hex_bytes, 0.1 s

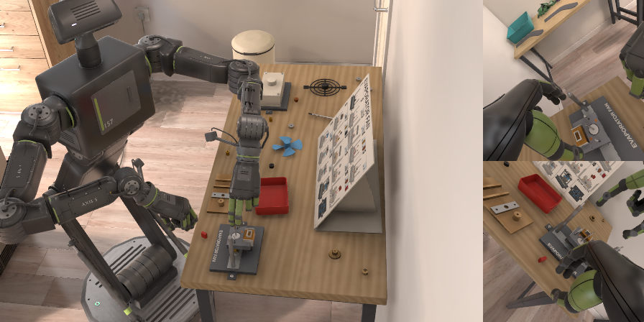R -256 1242 1177, 0 100 0, 99 0 10, 24, tips 15 27 125, 24 66 125, 7 66 125, -10 41 66, -22 39 59. L -86 1165 1154, -7 100 1, 15 0 99, 81, tips 15 1 124, 24 -95 125, 7 -95 125, -10 -40 66, -21 -39 60. Base. Camera 2193, -4 65 76, 100 7 0

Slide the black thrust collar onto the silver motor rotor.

800800800800800800C018008008008008008008008008008008008008008008008008008008008008002858008008008008008007FA8317FB800800800800800800800800800
